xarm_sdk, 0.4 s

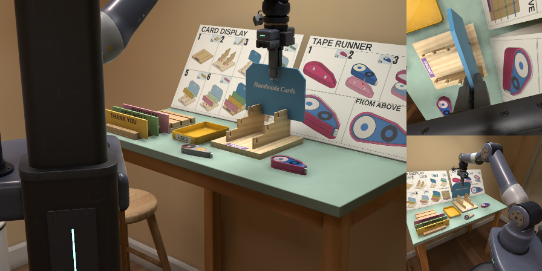R 366 -546 188, -1 0 -100, 59 -81 0, 4. Base. Camera -1267 -36 514, 94 -18 -28, -19 -98 -1
arm.set_servo_cartesian([365.8, -545.8, 188.3, 180.0, 0.4, 35.8])
arm.set_gripper_position(34)
base.move(0.0, 0.0, 0.0)

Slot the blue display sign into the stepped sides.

arm.set_servo_cartesian([365.7, -545.3, 185.5, 180.1, 0.4, 35.8])
arm.set_gripper_position(152)
base.move(0.2, 0.1, 0.0)
